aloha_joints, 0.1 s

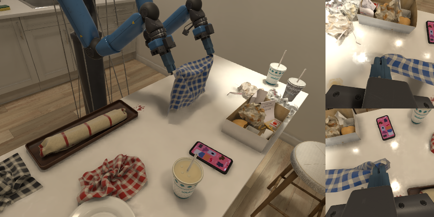R joints -24 19 116 -15 -98 17, 590 -53 1164, 62 -1 -78, -1 -100 0, 3. L joints 2 15 122 2 -98 -1, 594 228 1163, 62 -1 -78, 0 -100 1, 2. Torso joints 809. Base. Camera 1043 -650 1560, -49 61 -63, 73 67 9
[0.036, 0.263, 2.123, 0.029, -1.713, -0.021, 0.02, -0.416, 0.333, 2.016, -0.262, -1.718, 0.299, 0.03, 0.809, 0.000, 0.000, 0.000]

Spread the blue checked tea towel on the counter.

[0.038, 0.196, 2.155, 0.030, -1.701, -0.022, 0.04, -0.431, 0.268, 2.049, -0.261, -1.709, 0.321, 0.04, 0.809, 0.000, 0.000, 0.000]
